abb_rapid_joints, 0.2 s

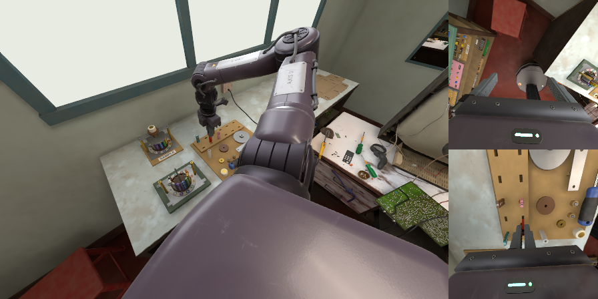R joints -16 105 -4 98 -68 12 34, 386 -514 94, 0 0 -100, -93 36 0, 5. L joints 147 26 -133 95 -75 48 146, 494 179 336, 0 0 -100, 0 -100 0, 110. Torso joints 727. Base. Head -63 50. Camera 89 -71 612, 28 -57 -77, -89 -45 0
T_ROB_R: MoveAbsJ [-15.6,105.5,-3.7,98.5,-67.8,11.9,33.8], vmax, fine, tool0;
T_ROB_R: g_MoveTo 4.7;
T_ROB_L: MoveAbsJ [146.5,25.6,-132.8,94.8,-75.0,47.7,146.2], vmax, fine, tool0;
T_ROB_L: g_MoveTo 110.0;
Set_torso [726.5];
Set_base [0.0,0.0,0.0];
Set_head [-63.4,50.4];

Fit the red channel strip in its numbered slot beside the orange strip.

T_ROB_R: MoveAbsJ [-10.9,108.3,-4.9,103.8,-69.5,13.4,26.6], vmax, fine, tool0;
T_ROB_R: g_MoveTo 0.0;
T_ROB_L: MoveAbsJ [146.5,25.6,-132.8,94.8,-75.0,47.7,146.1], vmax, fine, tool0;
Set_head [-63.3,50.4];
